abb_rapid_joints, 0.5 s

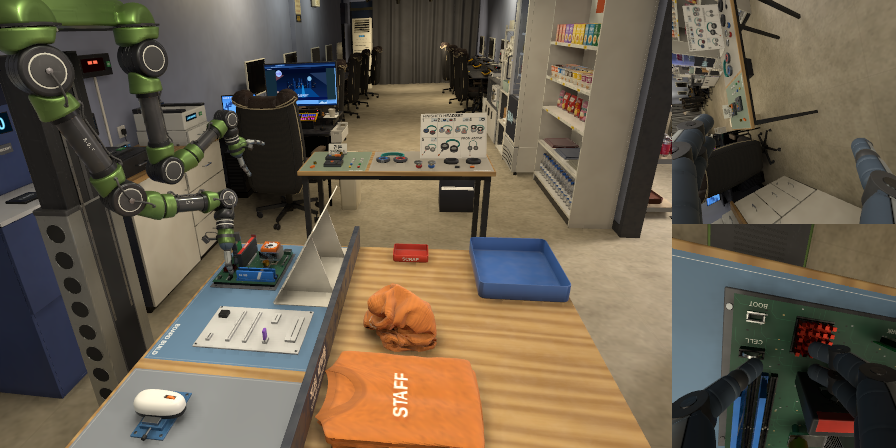R joints -57 12 65 -26 -101 -48, 337 106 871, -2 9 -100, -27 96 9, 43, tips 0 -29 145, 12 32 148, -12 30 147. L joints 66 -6 123 0 -106 -1, 266 635 1122, 32 71 -62, -26 -57 -78, 126, tips 0 75 145, 12 -74 147, -12 -74 147. Torso joints 828. Base. Camera 987 -1220 1624, -18 90 -39, 98 17 -5
T_ROB_R: MoveAbsJ [-57.2,12.4,65.1,-25.8,-100.8,-47.7], vmax, fine, tool0;
T_ROB_R: g_MoveTo 42.8;
T_ROB_R: Set_thumb [0.0,-29.0,145.5];
T_ROB_R: Set_index [11.5,31.7,147.9];
T_ROB_R: Set_middle [-11.5,30.1,146.7];
T_ROB_L: MoveAbsJ [66.4,-5.9,123.2,0.3,-105.6,-0.6], vmax, fine, tool0;
T_ROB_L: g_MoveTo 126.1;
T_ROB_L: Set_thumb [0.0,75.2,145.4];
T_ROB_L: Set_index [11.5,-74.1,146.5];
T_ROB_L: Set_middle [-11.5,-74.1,146.5];
Set_torso [827.9];
Set_base [0.0,0.0,0.0];

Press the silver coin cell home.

T_ROB_R: MoveAbsJ [-57.2,11.6,68.5,-25.7,-103.5,-48.6], vmax, fine, tool0;
T_ROB_R: g_MoveTo 43.7;
T_ROB_R: Set_thumb [0.0,-30.8,145.5];
T_ROB_R: Set_index [11.5,31.1,146.8];
T_ROB_R: Set_middle [-11.5,30.4,146.7];
T_ROB_L: MoveAbsJ [66.2,-5.9,123.2,0.2,-105.6,-0.4], vmax, fine, tool0;
Set_base [-0.4,0.1,0.0];
